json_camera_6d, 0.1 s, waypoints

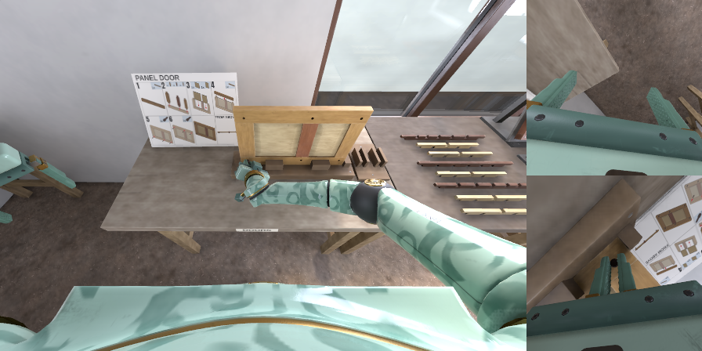R -61 -47 704, -24 -46 85, -87 -29 -40, 12. L -496 51 389, 0 57 82, -71 58 -40, 108. Base. Head 0 55. Camera 611, 0 -57 -82
{"right": {"position": [-0.061, -0.047, 0.704], "rotation": [-0.436, 0.836, 0.333, -0.868, -0.293, -0.400], "gripper": 0.012}, "left": {"position": [-0.496, 0.051, 0.389], "rotation": [0.709, 0.579, -0.403, -0.705, 0.584, -0.401], "gripper": 0.108}, "base": [0.000, 0.000, 0.000], "head": [0.001, 0.961]}

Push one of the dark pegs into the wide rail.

{"right": {"position": [-0.060, -0.052, 0.708], "rotation": [-0.435, 0.839, 0.327, -0.865, -0.287, -0.412], "gripper": 0.000}, "left": {"position": [-0.496, 0.051, 0.388], "rotation": [0.709, 0.579, -0.403, -0.705, 0.584, -0.401], "gripper": 0.108}, "base": [0.000, 0.000, 0.000], "head": [0.005, 0.958]}
